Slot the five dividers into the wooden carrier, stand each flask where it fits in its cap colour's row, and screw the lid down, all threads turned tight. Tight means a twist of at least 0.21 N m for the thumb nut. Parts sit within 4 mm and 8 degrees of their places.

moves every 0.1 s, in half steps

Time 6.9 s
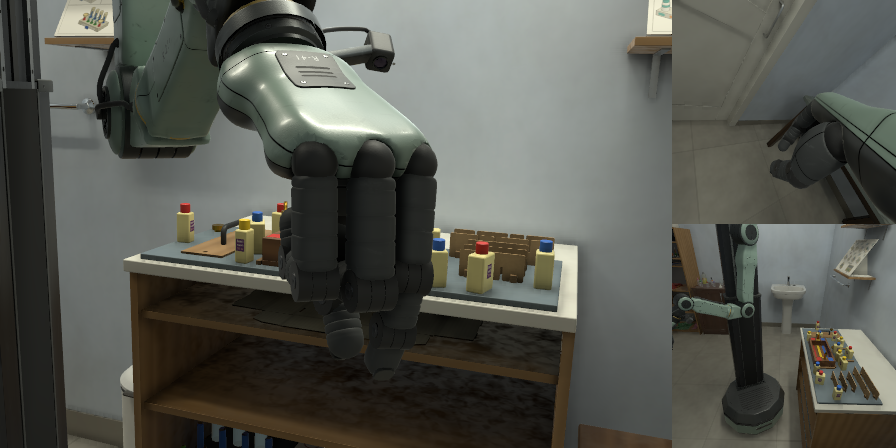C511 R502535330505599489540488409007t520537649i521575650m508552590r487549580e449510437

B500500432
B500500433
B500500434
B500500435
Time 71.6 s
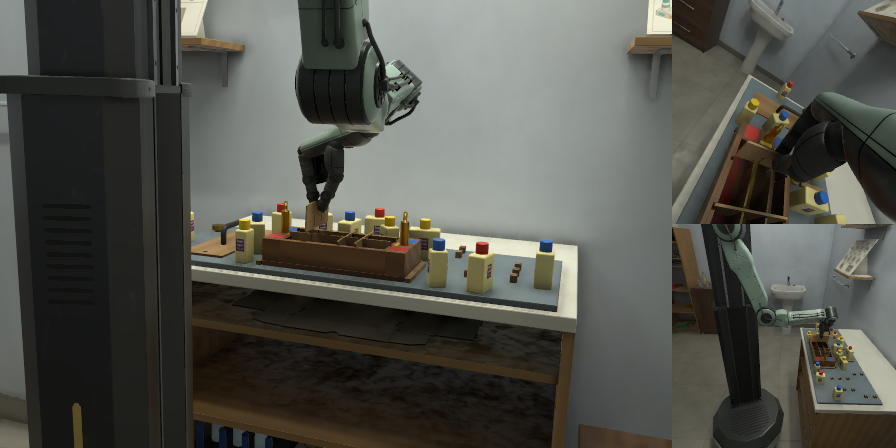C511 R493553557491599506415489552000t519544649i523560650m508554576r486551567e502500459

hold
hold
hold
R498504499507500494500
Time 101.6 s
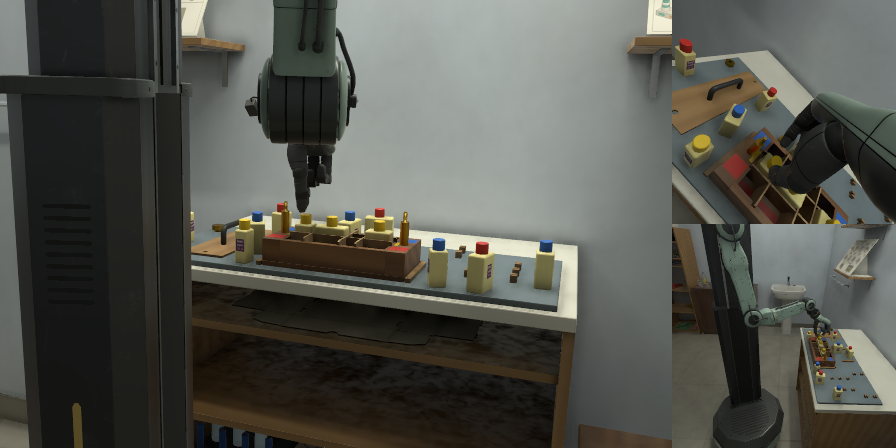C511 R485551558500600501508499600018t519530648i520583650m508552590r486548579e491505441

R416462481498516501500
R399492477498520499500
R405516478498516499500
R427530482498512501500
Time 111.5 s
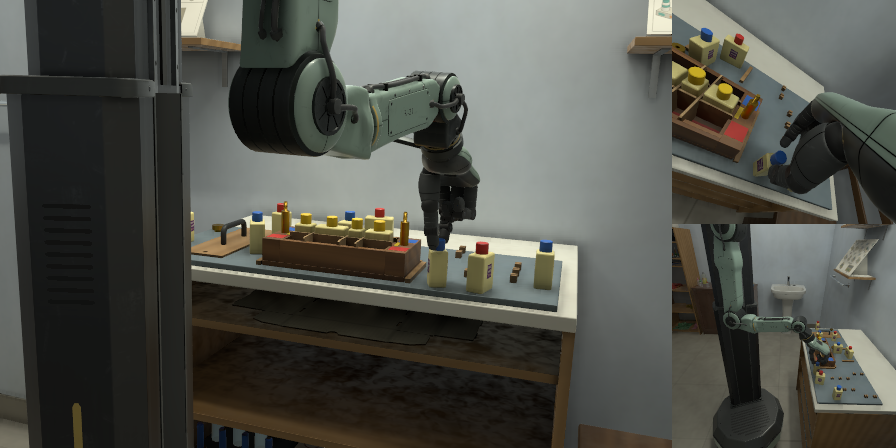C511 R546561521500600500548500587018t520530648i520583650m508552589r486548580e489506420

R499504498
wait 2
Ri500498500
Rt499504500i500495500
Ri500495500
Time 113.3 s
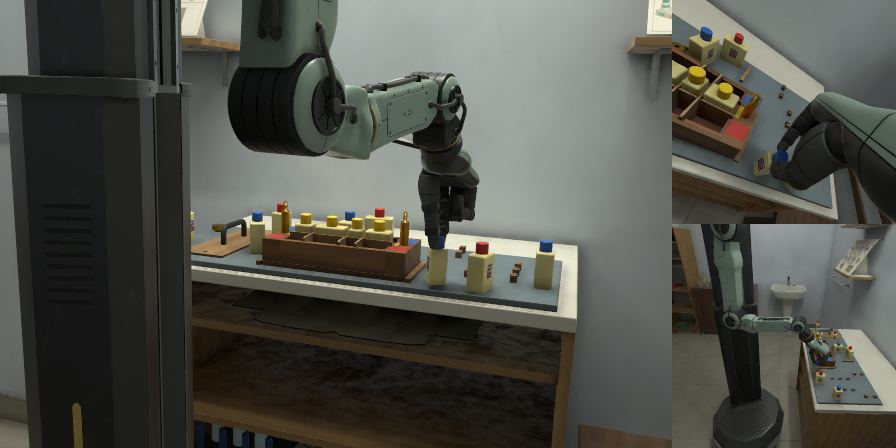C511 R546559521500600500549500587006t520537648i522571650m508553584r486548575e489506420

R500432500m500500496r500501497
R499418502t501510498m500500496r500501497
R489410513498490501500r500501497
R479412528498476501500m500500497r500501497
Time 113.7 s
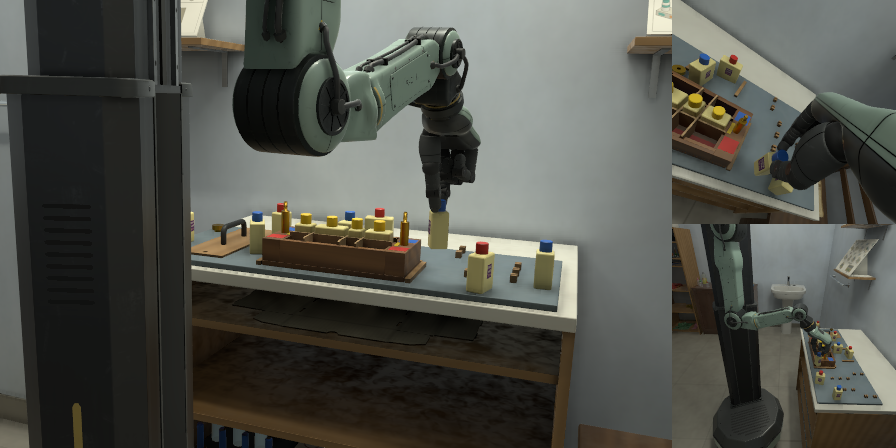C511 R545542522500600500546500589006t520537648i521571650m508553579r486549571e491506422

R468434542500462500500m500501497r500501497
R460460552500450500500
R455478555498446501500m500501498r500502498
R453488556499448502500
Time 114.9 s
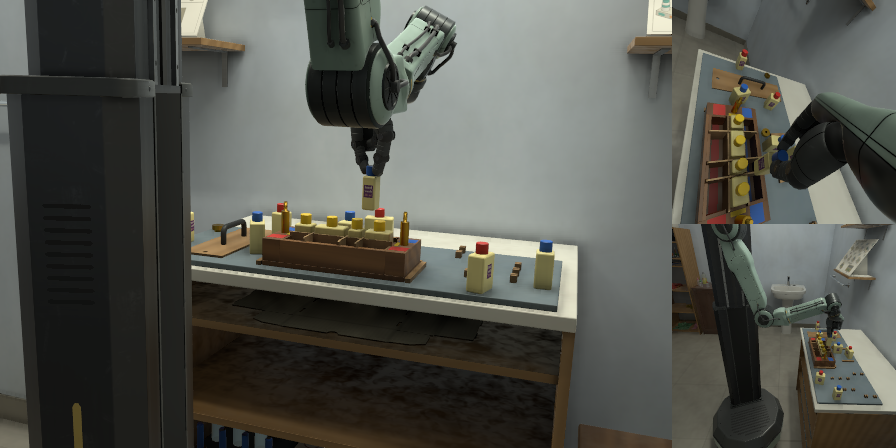C511 R517536556501600500441501581007t520537648i521571650m508554576r486552567e506500457

R484534519501482502500
R495532505
R499520498
hold
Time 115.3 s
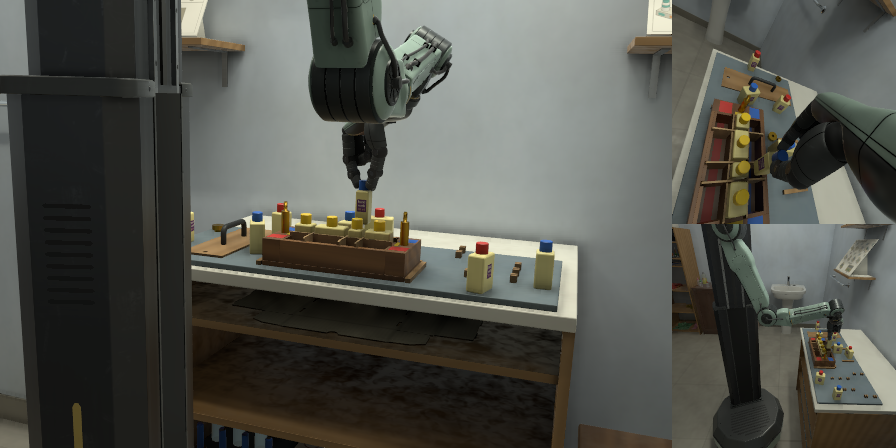C511 R515542558500600500435500576007t520537648i521571650m508554576r486552567e507499460

hold
hold
R498510501500504500500
R498520501498508501500
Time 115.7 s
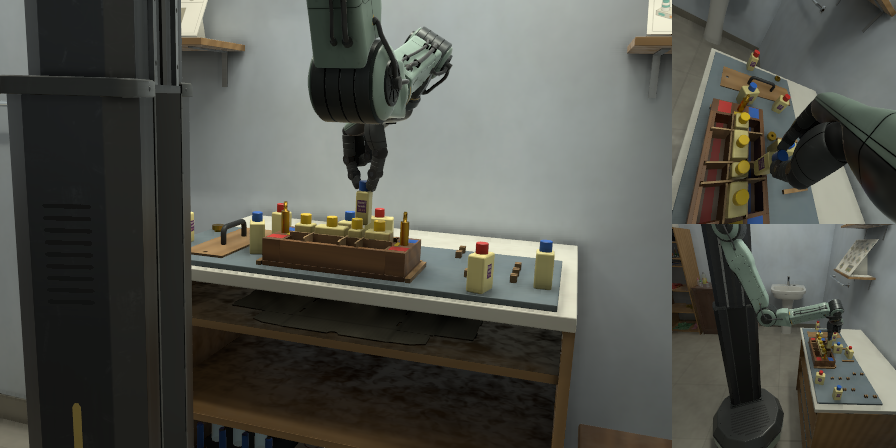C511 R515543558500600500436500576007t520537648i521571650m508554576r486552567e506499459

R499528498
R500532500
R500538500
R500540500
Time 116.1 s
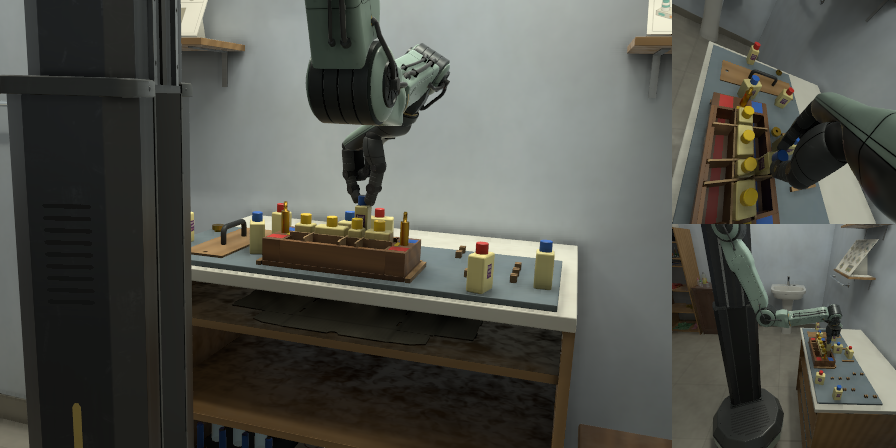C511 R515550558500600499437501578007t520537648i521571650m508554576r486552567e506500458

R500538500
R500532500
R500526500
R500518500
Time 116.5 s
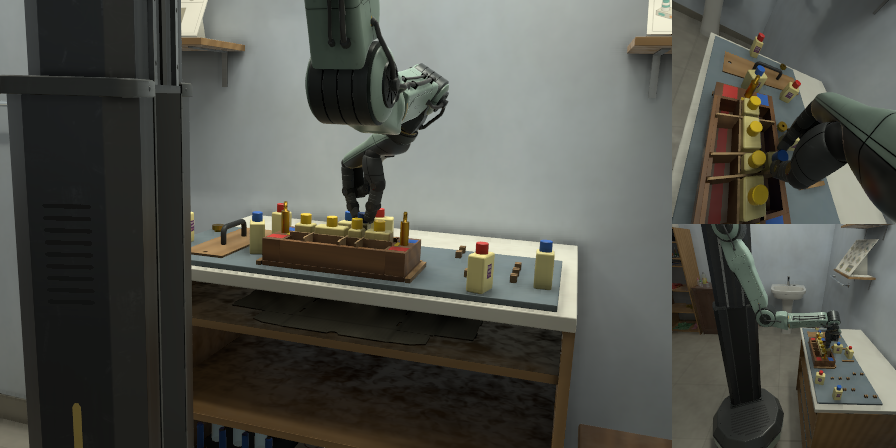C511 R515558558500600499437501578007t520537648i521571650m508554576r486552567e506500458

R500508500
hold
hold
Rt501505499i501495499
Rt500499500i500499500
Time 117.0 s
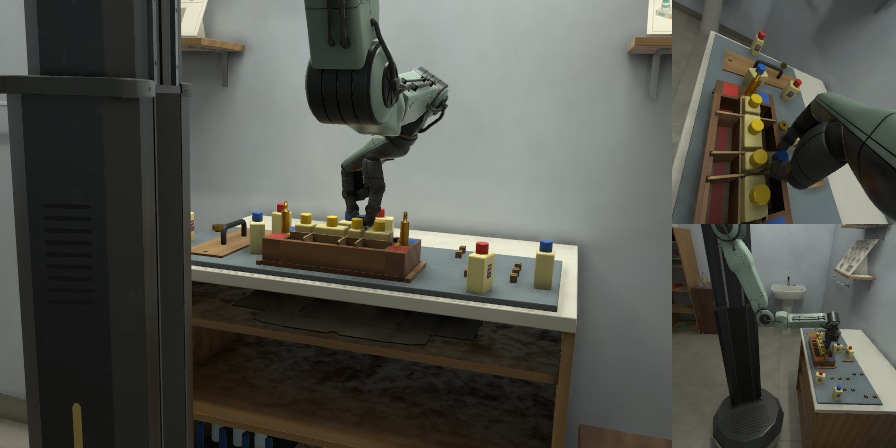C511 R515559558500600499437500578007t520537648i521572650m508554576r486552567e506500458

Ri500501500
Rt500499500
Rt500499500i500501500
Ri500501500
Rt500495500i499506500m500500501r500500501
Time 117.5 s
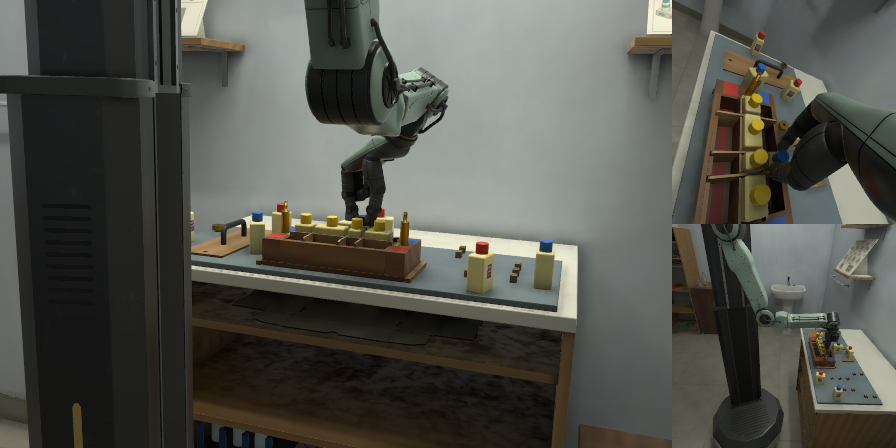C511 R515559558500600499437501578010t520535649i521574650m508554576r486552567e506500458

Rt500494500i499509500m500500502r500498505
R500500500t500495500m500498508r500499506
Rt500499500i499504500m500499505r500499506
Rm499498509r500499506
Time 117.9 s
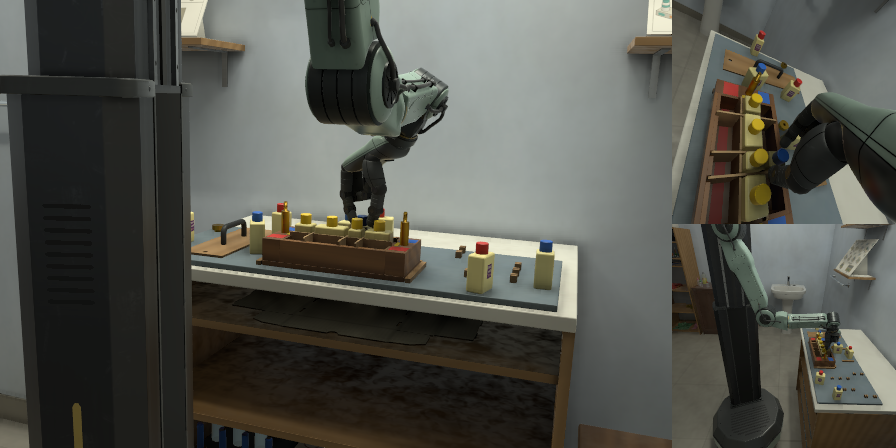C511 R515559558500600499437501578019t519530649i520582650m508553582r486551574e506500458

Rm500498505r500499505
Rm500498505r500498505
Rm500500503
R500488500
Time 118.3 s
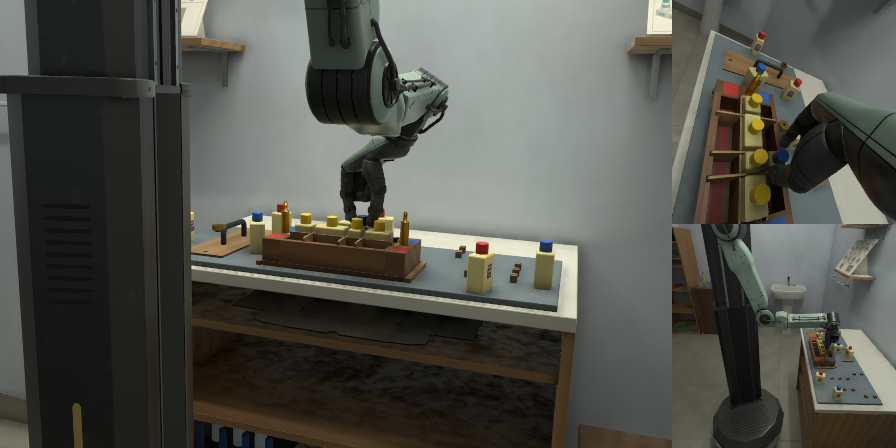C511 R515559558500600499437501578017t519530649i520582650m508551588r486548579e506500458

R500466500m500501501
R497452511500506500500m500501501
R492446533500516500500m500501501
R487456561500528500500
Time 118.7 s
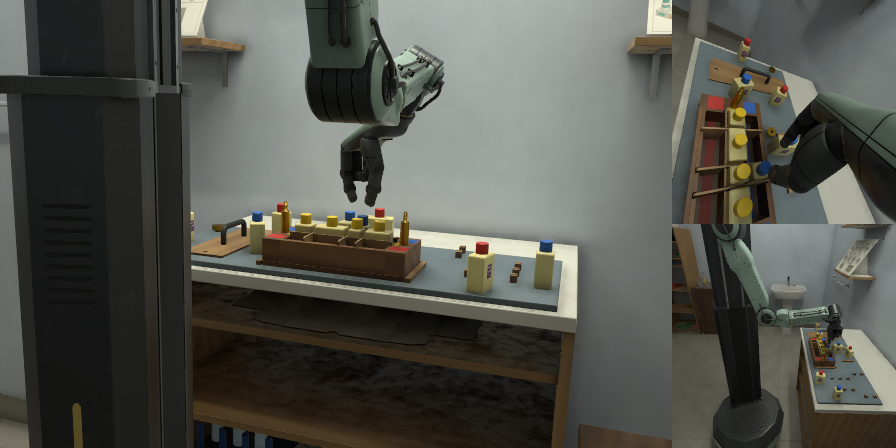C511 R514548563500600500444500583018t519530649i520582650m508552589r486548579e505499460

R481478586500540500500
R480502590500542500500
R483520577502536499500
R489528551504524499500
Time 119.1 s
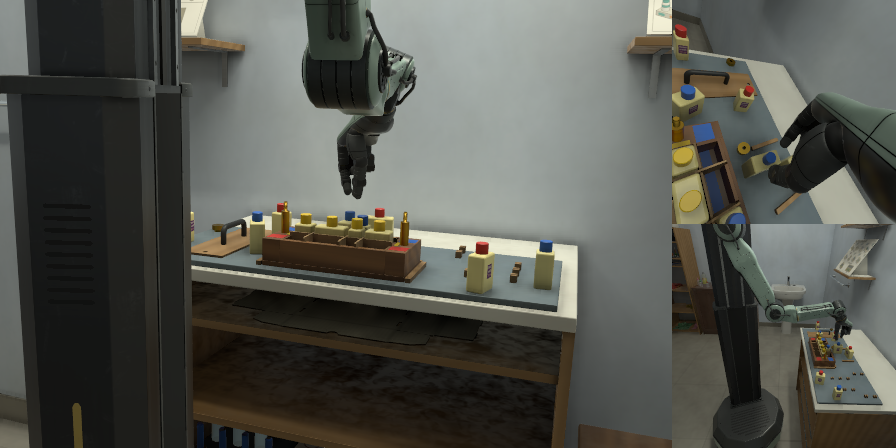C511 R510550581500600499470501595018t519530649i520582650m508552589r486548579e504495470

R494532524504512499500
R498526507
R500512500
hold
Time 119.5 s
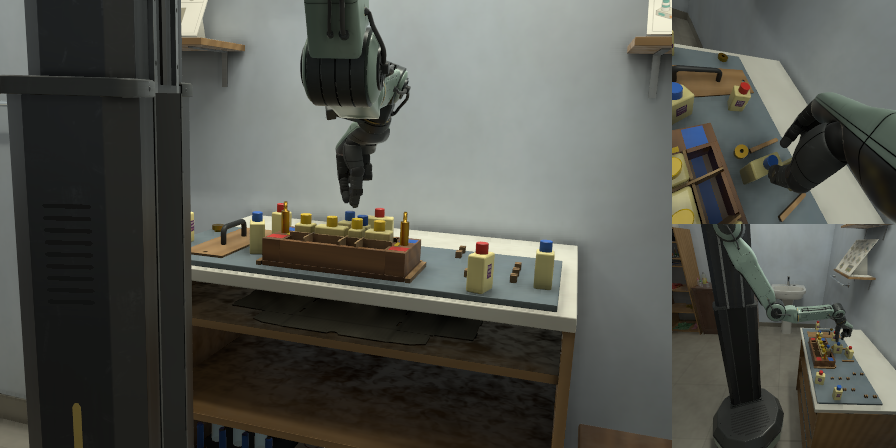C511 R509554583500600500473500596018t519530649i520582650m508552589r486548579e503494471

hold
R500518500
R500536500500502500500
R500536500
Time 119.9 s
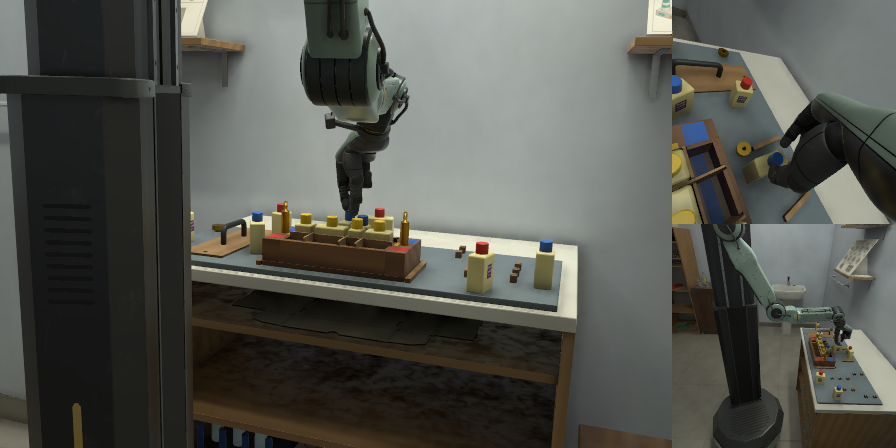C511 R509559583500600500474500596018t519530649i520582650m508552589r486548579e503494472

R500526500
R500514500
hold
hold
Rt500501500i500498500
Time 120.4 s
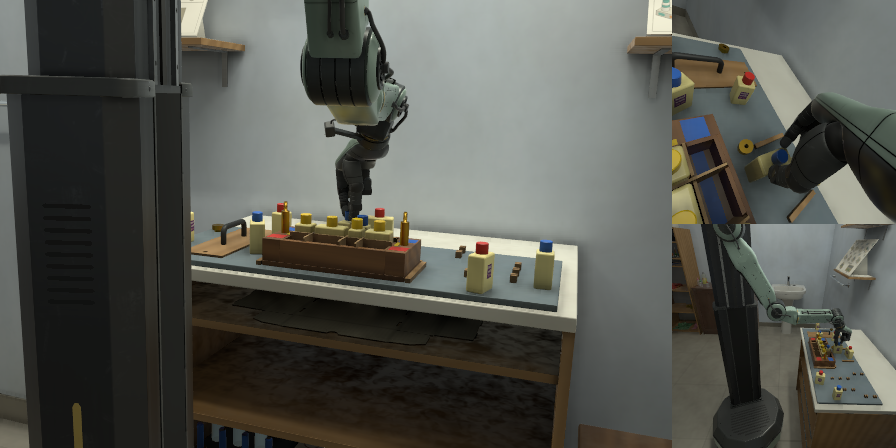C511 R509561583500600500474500596018t519530649i520582650m508552589r486548579e503494472

Rt500505500i501495500
Ri501495500
Rt500501500i501494500
Rt500498500i500495500
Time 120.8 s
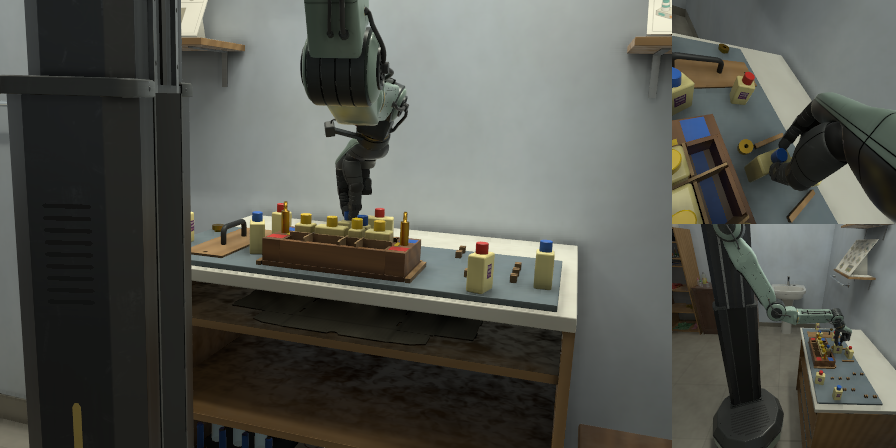C511 R510561583500600500474500596012t519533649i521577650m508552589r486548579e503494472

Ri500495500
Ri500494500
Ri500494500
Ri501494500
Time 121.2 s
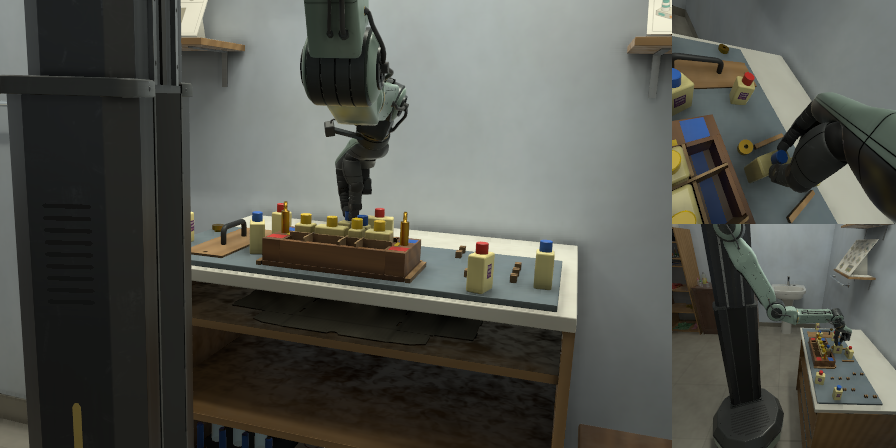C511 R509561583500600501474499596011t519531649i521571651m508552589r486548579e503494472

Rt500502500i500497499
Rt501507499i501493498m500501499r500500499
Rt501513497i502488495m500500496r500500496
Rt502515496i503485494
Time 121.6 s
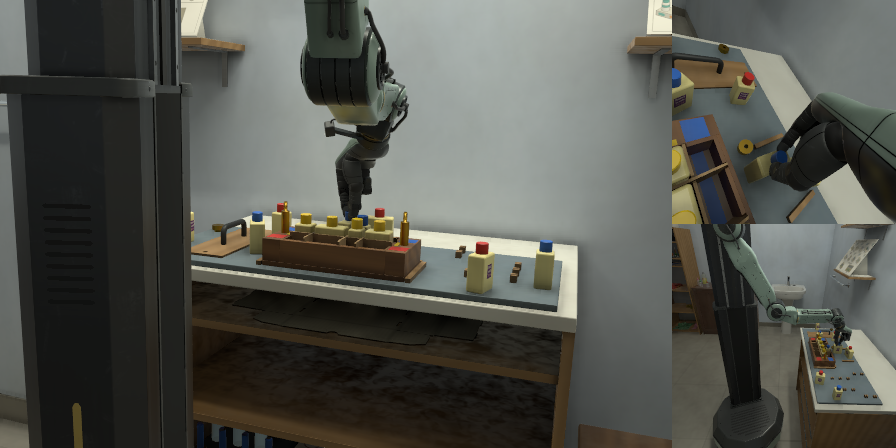C511 R509561583500600500474500596007t520534648i522569650m508552587r486548577e503494472

Rt501514496m500500496r500500496
R499496498t501514497i503484495m500500496r500500497
R499476498i502485495m500500496r500500497
R499452498500506500500m500500496r500501497
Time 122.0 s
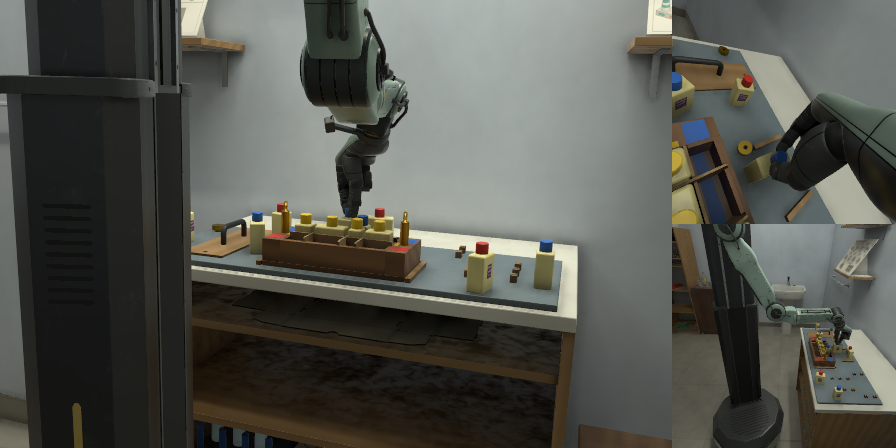C511 R509558583500600500474500597007t519535648i522568650m508552582r486548573e503495471

R497446490500522500500
R495452481500536500500i502485495m500500496r500501497
R491462475500548500500
R493468473498554499500t502515496m500500497r500501497
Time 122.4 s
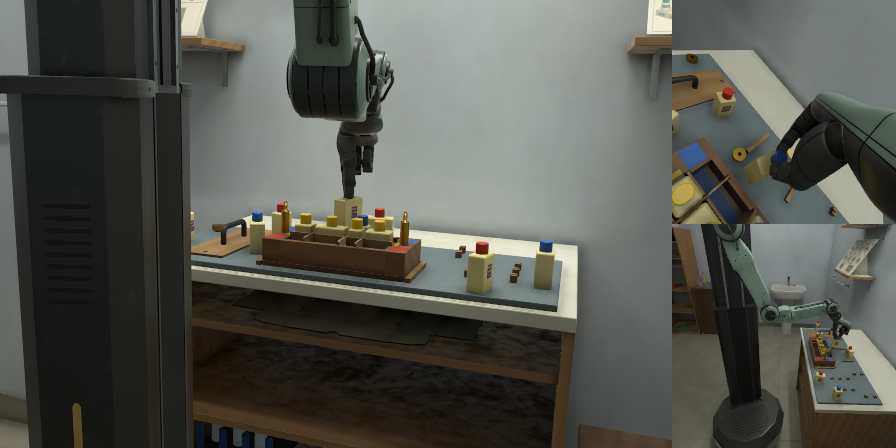C511 R508548579500600500504500600007t519534649i522568650m508552578r486550570e499498464

R493472473498556499500m500501498
R491474473500556500500
R490478472500558500500m500501499r500502499
R492478471499558498500
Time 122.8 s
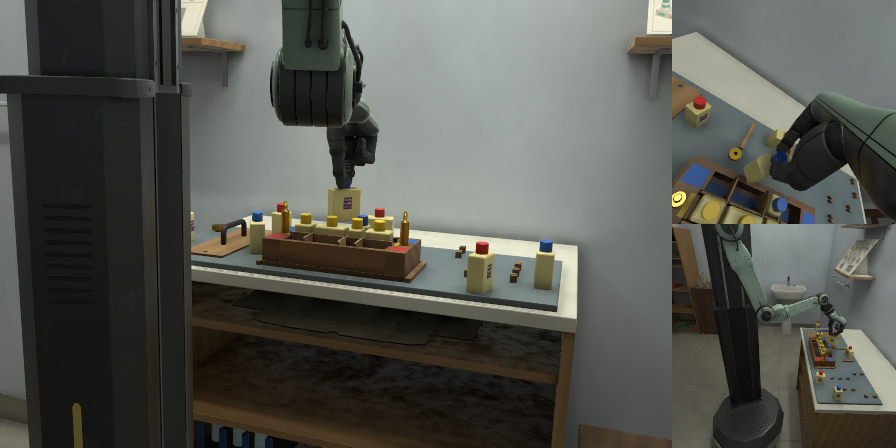C511 R507543572500600501547500588007t519535649i522568650m508554576r486551568e494501458

R492482471499558498500
R491484473498558499500
R491488473498556499500
R491492475498554501500
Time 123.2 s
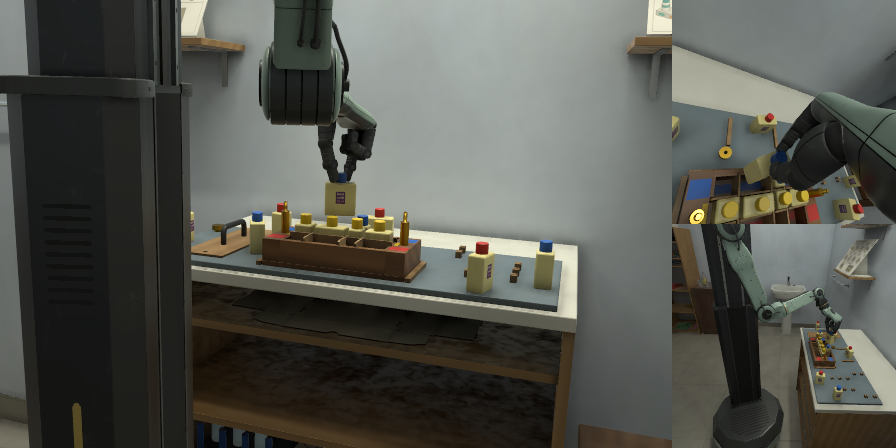C511 R505540566500600501580499560007t519535649i522568650m508554576r486552567e490500459

R494496477498548501500
R495500481498540499500
R496512486498528499500
R498520492498518499500
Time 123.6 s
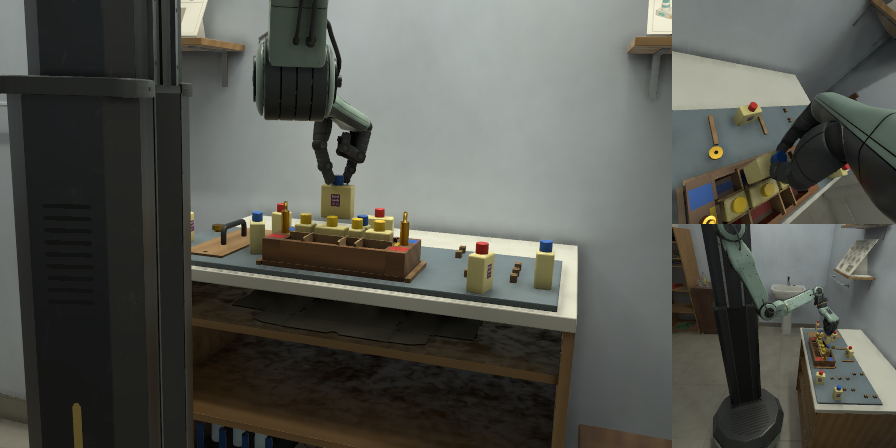C511 R504541562501600500593499537007t519535649i522568650m508554576r486552567e488499462

R499514496
hold
R499500498500500500500
hold
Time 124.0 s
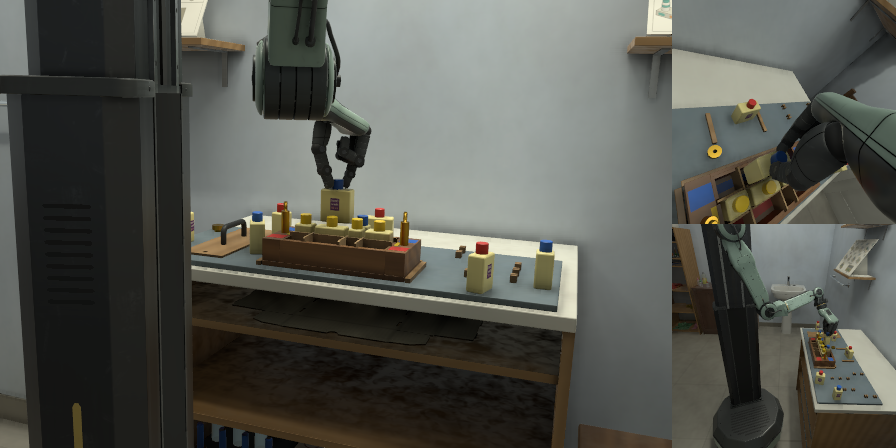C511 R504542562501600500594499535007t519535649i522568650m508554576r486552567e487499463

hold
R502506499499502498500
R504516501499506498500
R504526501
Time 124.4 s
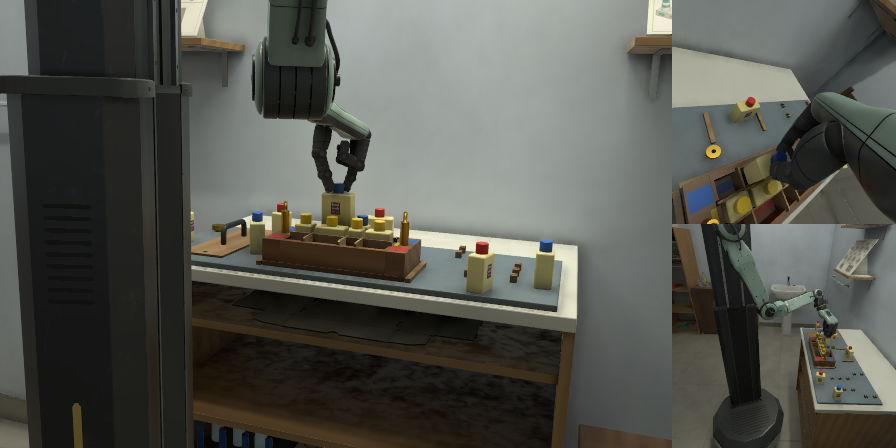C511 R504545562502600500595498532007t519535649i522568650m508554576r486552567e487499463

R502532499
R500538500
R500540500
R500538500
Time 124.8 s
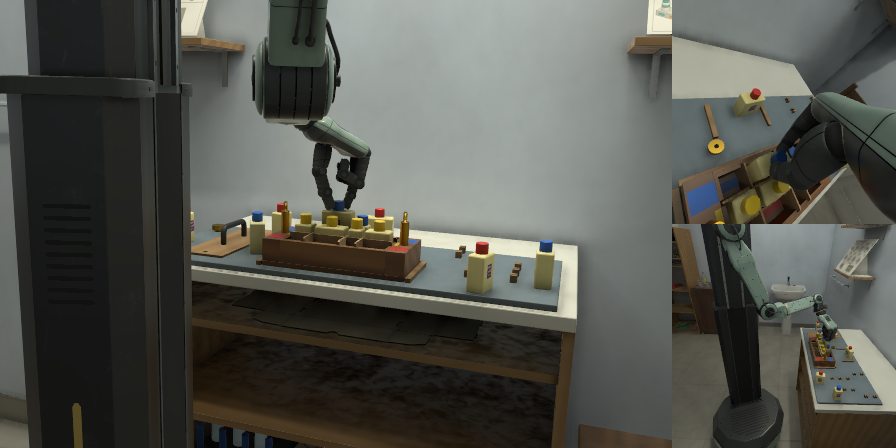C511 R505554562502600500595498532007t519535649i522568650m508554576r486552567e487499463

R499534498500500500500
R499526498
R500520500
R500510500
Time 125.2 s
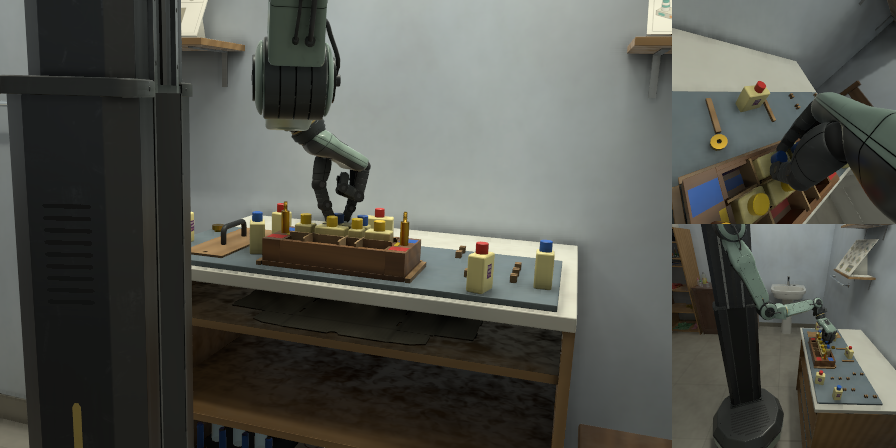C511 R505559562502600500595498532007t519535648i522569650m508554576r486552567e487499463

hold
hold
Rt501508498i501492497
Rt500501500i500499500
R499504498t500499500i500501500
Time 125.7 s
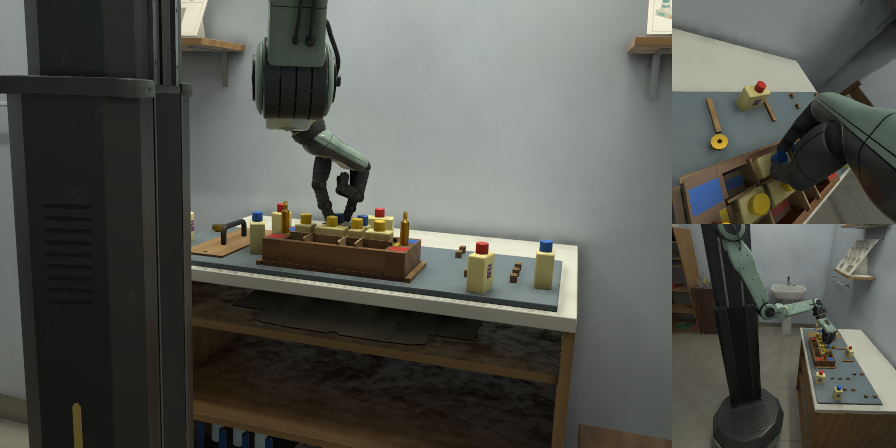C511 R504559562502600500595499532009t519534648i521570651m508554576r486552567e487499463

hold
Rt500499500i500500499
Rt500498500i500501500
Rt500494500i499504500
Rt501490500i499512499m500498504r500498505
Rt501489500i498513499m500497506r500497508
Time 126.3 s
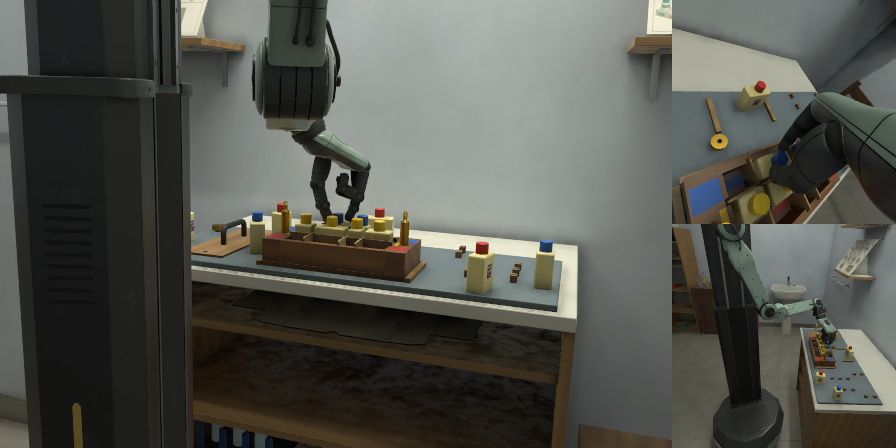C511 R505559562502600500595499532017t519529648i521578650m508552578r486551570e487499463

Rt501490500i498512499m500499508r500497508
Rt501493501i499503500m500500505r500499506
Rt501498501i500499501m499501507r500499504
Ri500497501r500500503
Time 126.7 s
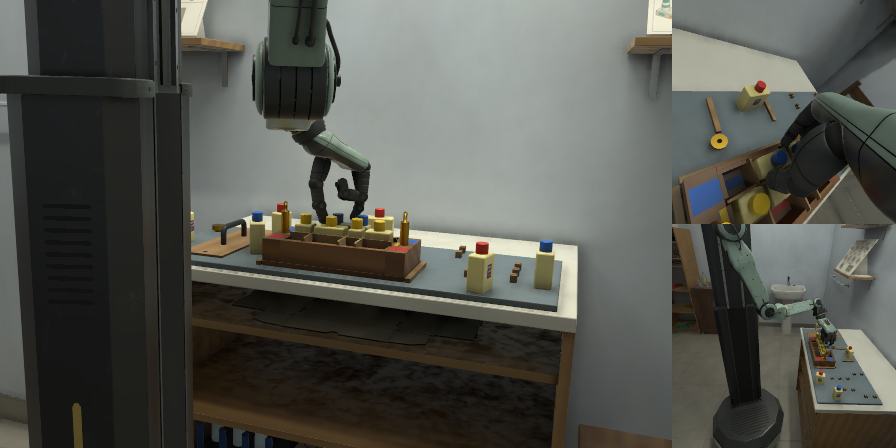C511 R505559562502600500595499532026t519523648i520584650m508552587r486548578e487499463

Rt500501501m500500503
Rt501501501m500501502r500500501
hold
Rt501501500
Rt501501500
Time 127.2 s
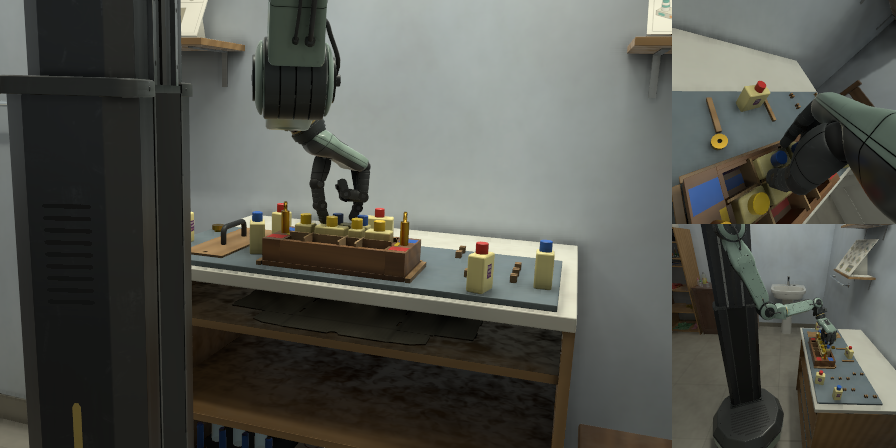C511 R504559562501600499595499532024t519524649i520583650m508552589r486548579e487499463

hold
Rt500501500
R500494500
R500474500t500502499
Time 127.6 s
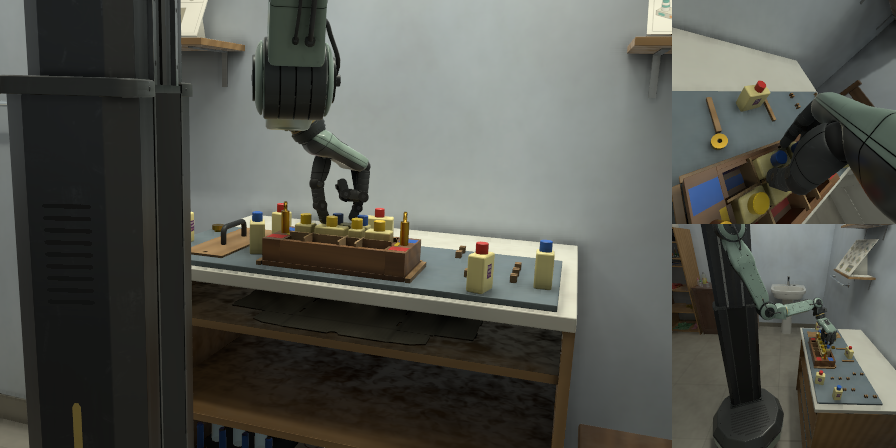C511 R504558562501600499595499532023t520525649i520583650m508553589r486548579e487499463

R506454509
R520448528500496500500t500502500
R535456553500492500500t500502500
R550472578500488500500t500502500
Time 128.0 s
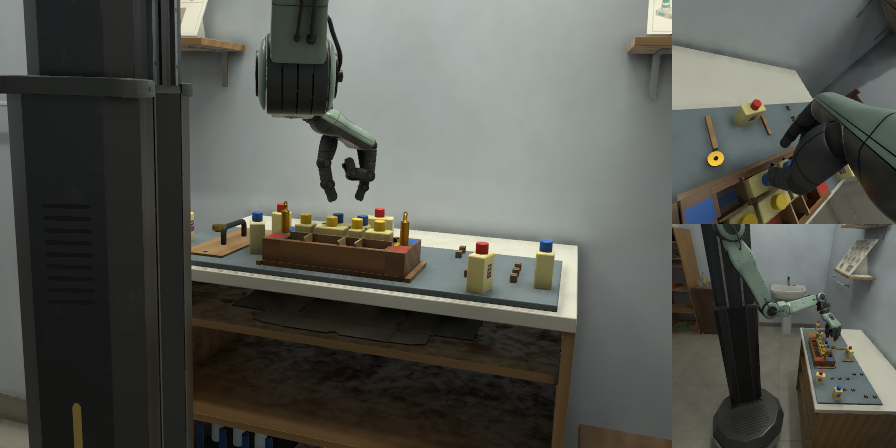C511 R509548568502600500594499535021t520527649i520583650m508553589r486548579e488497468

R557488590501486502500t499503500
R559500590501486502500
R553510581502486499500t500501500
R542518565502488499500
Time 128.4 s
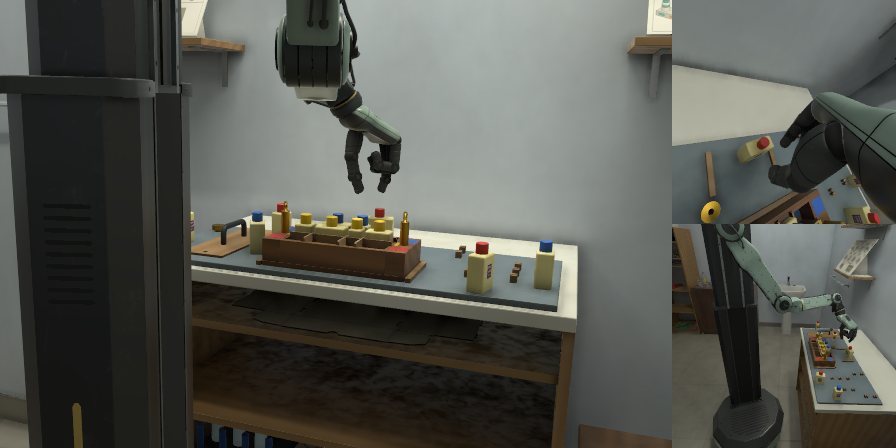C511 R521548588501600499589500545018t519530649i520583650m508553589r486548579e493487484

R531522548502492501500
R517528526
R507526511
hold
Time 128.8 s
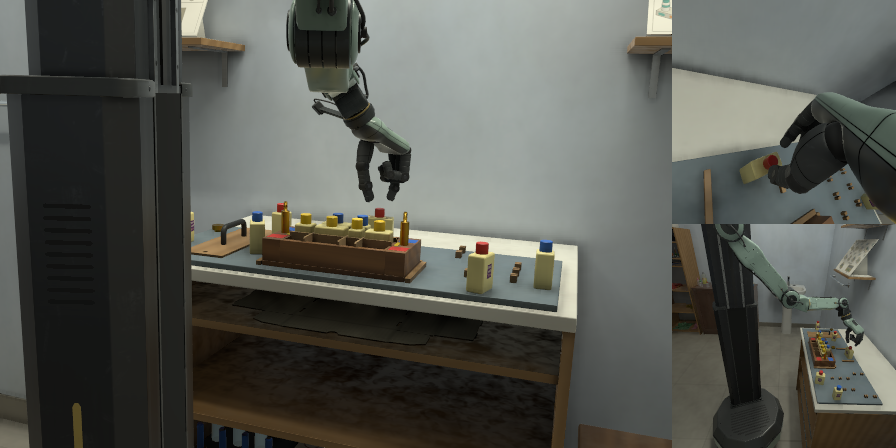C511 R526554595500600499588501548019t520530649i520583650m508553589r486548579e496481492

R499502498
hold
hold
R500518500
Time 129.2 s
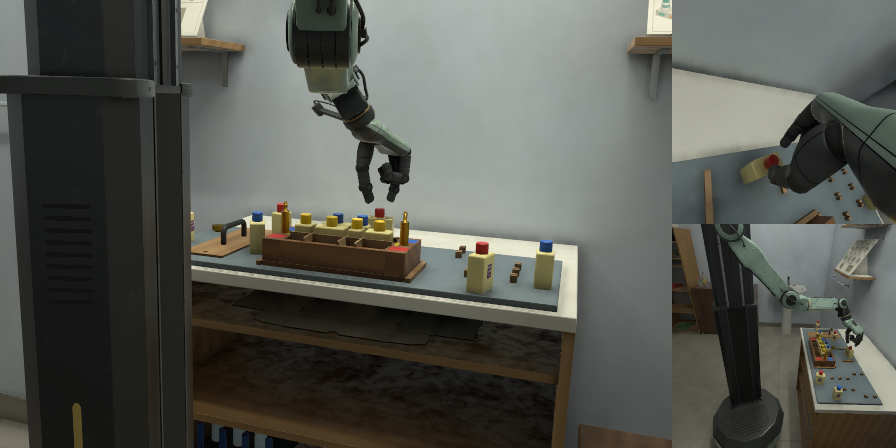C511 R526554595500600500588500548019t520530649i520583650m508553589r486548579e496481491

R500536500
R499534498
R499526498
R499514498
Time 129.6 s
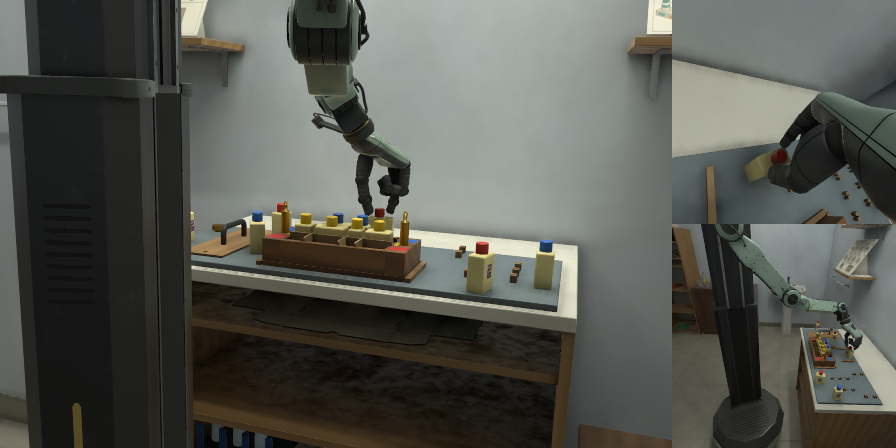C511 R526561595500600500588500548019t520530649i520583650m508553589r486548579e496480493

hold
hold
Rt500501500i501496499
Rt500504500i501493500
